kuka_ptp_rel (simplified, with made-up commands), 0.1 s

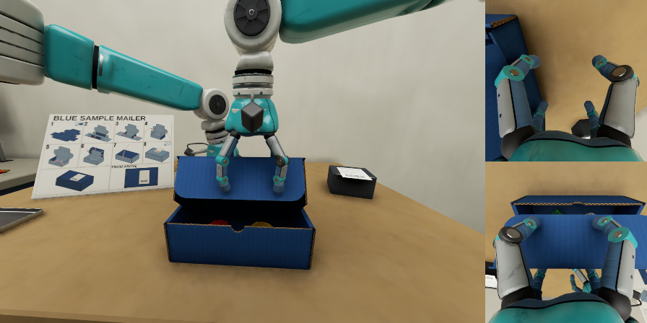R joints 104 30 -87 93 98 -78 42, 443 -16 151, 10 -1 -99, 74 66 7, 100, tips 0 -57 123, 56 0 123, 0 57 123, -56 0 123. L joints 92 23 -89 57 97 -62 -86, 607 37 72, 20 -18 -96, 74 67 2, 98, tips 0 56 123, 56 0 123, 0 -56 123, -56 0 123. Torso joints 402. Base. Head 0 14. Camera 171 0 244, 97 0 -25, 0 -100 0

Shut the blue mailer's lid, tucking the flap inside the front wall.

R: PTP_REL {A1 -0.26, A2 -0.14, A3 -0.71, A4 1.00, A5 -2.01, A6 0.91, A7 1.48}
R: GRIP(98.6)
L: GRIP(98.9)
